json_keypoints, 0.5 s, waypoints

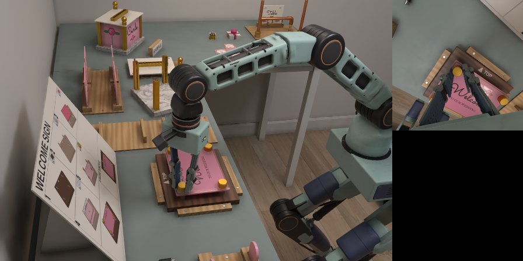R 649 139 69, 0 -1 -100, 78 -63 0, 24. Base. Camera 823 893 761, -21 -80 -57, -97 21 6
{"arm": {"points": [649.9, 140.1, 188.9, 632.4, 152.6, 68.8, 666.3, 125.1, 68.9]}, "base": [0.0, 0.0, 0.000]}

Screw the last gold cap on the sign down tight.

{"arm": {"points": [649.0, 139.9, 189.9, 623.7, 154.1, 69.8, 673.5, 123.2, 70.0]}, "base": [0.1, -0.1, 0.000]}
